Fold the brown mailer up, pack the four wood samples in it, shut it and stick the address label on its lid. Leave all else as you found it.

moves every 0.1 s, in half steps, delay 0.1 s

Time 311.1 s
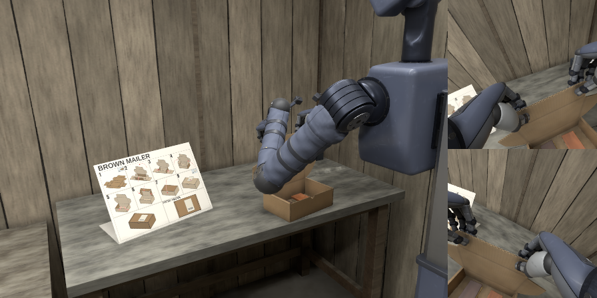C518 R574612641464593492445486582000t515539625i521552626m504553625r487552622l472552609e686567620 L545612622521593529555514418001t515463625i521447626m504448626r487448622l472447610e529612520

Rt504531484r501495497 Lt501483493i499511495m500506497r500502499
Ri500483492r501493497l501499500 Lt503472486i499516492m501509495r501504498
Lt504469484i499516492r501504498
Rr501494497 Lr501502499
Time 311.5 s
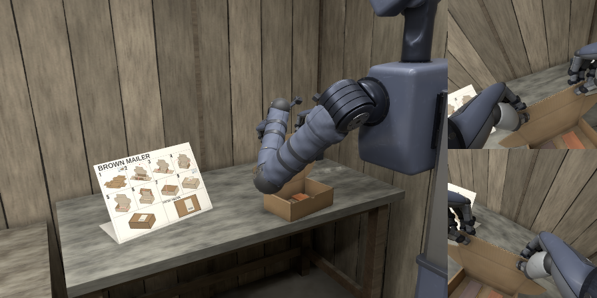C518 R574612641464593492444486582000t515540624i519552625m503553624r487552622l472550609e686567620 L545612622521593529555513418000t515462624i519450625m504450625r488450621l472451610e529612520

Rr502493497 Lr500502499
Lt503472486i501517492
Li501518491m500509496
hold
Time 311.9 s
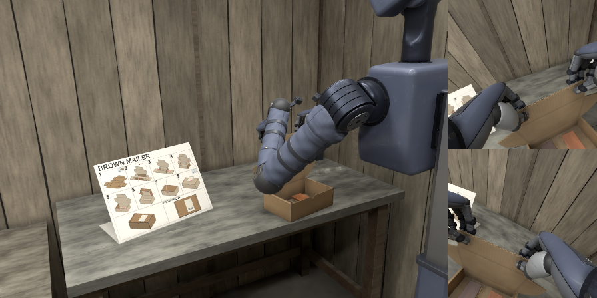C518 R574612641464593492444486582000t515541624i520553625m503553625r487552622l473550609e686567620 L545612622521593529555513417000t516460623i521448626m505449625r488449621l472451610e529612520

L500500500503498501500
R499504503510500507500 L498504501511498506500
R497508504519500513500e510520493 L496508502519500513500
R501510497526502517500e521532488 L501510497526500517500
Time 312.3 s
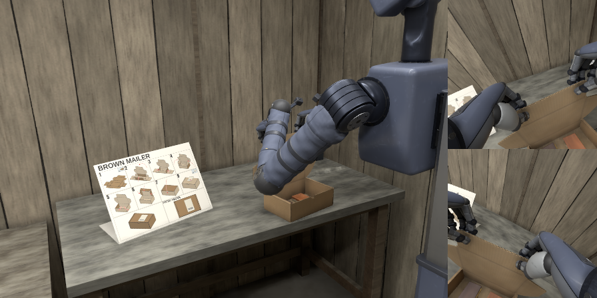C518 R574612642461592496445480581000t515541624i520553625m503553624r488552622l473550609e688569620 L545612622518592535555520419000t516460623i522448626m504449625r487449621l472451610e530614517

R504512494529502520500t503529486m501493497 L503512492529500520500
R507514490530500521500 L506514489530500521500
R507516488530500521500 L507516488532500521500e515528442
R508520485532502521500 L509520487532500521500e520530440
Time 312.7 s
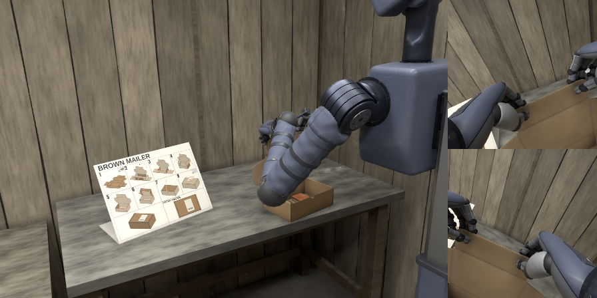C518 R575613641447583516450454573000t516542623i520554626m503553625r488552622l473550609e694580615 L546613621504584555549546426000t517459623i522447626m504449625r487449621l472451610e532619506

R508524485532502521500 L508522485532500521500t501474487i497520490r501503499e532532441
R508526485530500521500t502527486i500480491r501493496 L508526485530500521500e541534441
R508528485530500521500 L508528485530498521500e552536442
R509532487530502521500 L507532488531498519500
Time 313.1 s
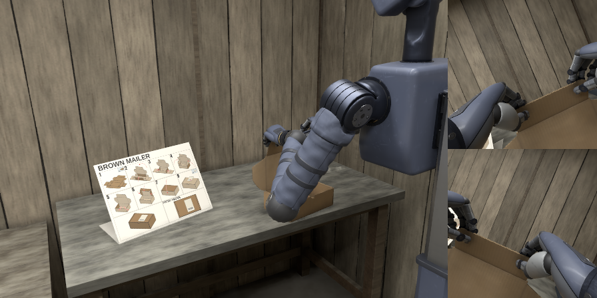C518 R577614638435567535459430559000t515542623i519554626m503553625r487552622l473550609e699593606 L548614618492567573540570440000t517459623i522447626m503448626r488449621l472451610e540626494

R507536488527502520500e507558455 L507534488531500519500t500475488i497521490m501510495r500504498
R505532491521502517500 L505532491523500516500
R504526494516500510500 L502524495516500510500
R501522497512500507500 L498522496512498507500e575514485
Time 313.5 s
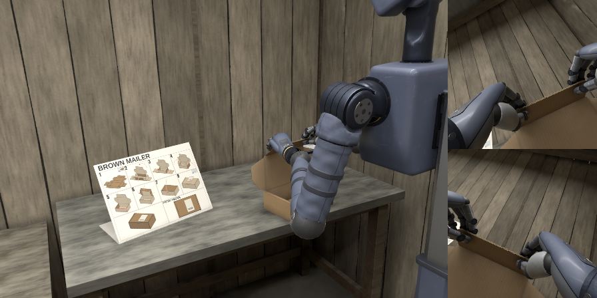C518 R578618635427549547470415543000t515542623i518553625m503553625r487553622l473550609e700602599 L550618616484549586529585456000t516460623i520448625m503448626r487448621l472451610e557632486

R501522497511502508500 L498522496512498507500e559508490
R503524496514502511500 L500526496513498509500i499519491r501505498e510502489
R503528496518500514500 L500532496517500512500e444492493
R503532496520500515500 L500534496522500514500
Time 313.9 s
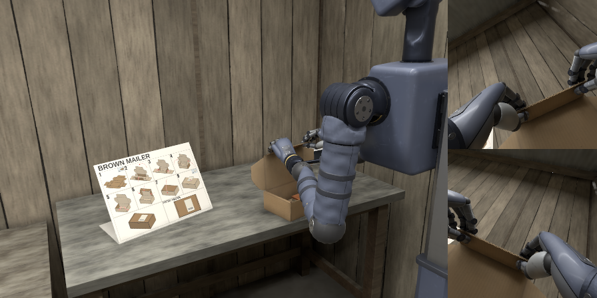C518 R579621634423538552477408533000t515541624i518552625m503553625r487553622l473550609e698606596 L551621614480538590522591466000t516460623i521448625m503448626r487448621l472451610e559633484

R501538497524502518500 L498540496525500515500
R500544500527502520500 L497544499528500518500i498517492m502510494
R495548509527500520500t503530486i501484493 L493550508528500518500
R490550516524500518500 L485554516525502515500
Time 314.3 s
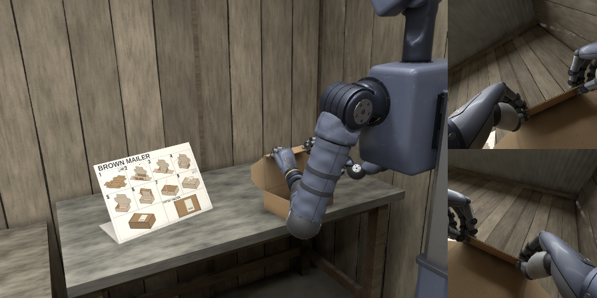C518 R580627634420515558491401513000t514539624i519551625m503553625r487553622l473550609e690612594 L551627614475515596509599486000t515462624i523450625m503448625r487448622l472451610e546629490

R497524504504500505500t503531485i499487494 L495524504506502504500t502471486i496515493r501506497
R510488484482498489500t502528488i497491496m501494497r501493497 L508488485482502489500t502475488i496512494m501510495r501506497
R516476477474498483500t501512496i499496499m501497499r501497499 L513476476474502483500t500489496i498505498m500504498r500503499
R512480483478500486500t501499500i503499500m500501500r501500500 L509480482478502486500t500501500i501500500m500499500r500499500
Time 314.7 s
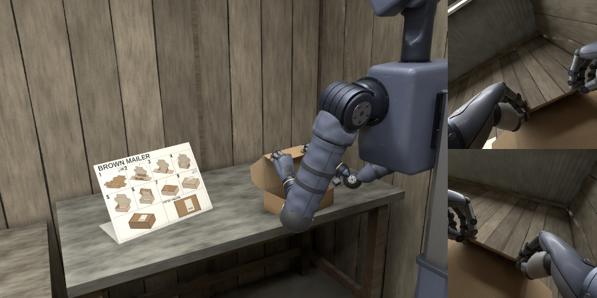C518 R580628633420514558492401512000t514539624i521551625m504553625r487554622l473550609e693611593 L551628613476514596508599487000t515462624i522449625m504447625r487447621l472451610e546629487

R504484494481500487500t500497500i501501499m499502500r500502500l500502500 L501486493482500486500t500502500i502499500m500497500r500497501l500498500e529508469
R499486498482500489500t500497500i501502499m499503500r500503500l500504500 L499488498482500486500t500503500i501497500m500496501r500496500l500496500e538510473
R500486496482500491500t500497500i501505500m500504500r500505500l500505500 L501486497483500488500t500503500i501496500m500495501r500495500l500495500e543510478
R505484491484500490500t500491499i501513500m500510500r500510500l500515500 L506482493484500490500t500509500i502485501m500490500r500489500l500484500e551510481
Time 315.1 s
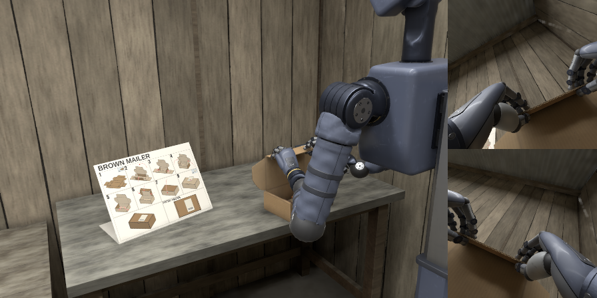C518 R581625631422530555483405526005t514535625i523553625m503556625r488556622l473552609e699609593 L552625612478530593518595473005t515465624i524447625m504444626r487444622l472449609e554632481

R512478483487500491500t501489499i499518500m501512500r500509499l500517500 L510478484487500491500t500510500i499482499m500489499l500482500e558510477
R518472476488498493500t501492500i499517500r500508499l500513500 L517474474488500493500i498485499m500490500r500491500l500489500e561508474
R520470471487498491500i497507500m501505500r500506500l500507500 L519470469488500493500i497495500r500495500l500493500e551504472
R520470471488500493500i498499500r500504500 L519468469489500492500i498501501e518498476
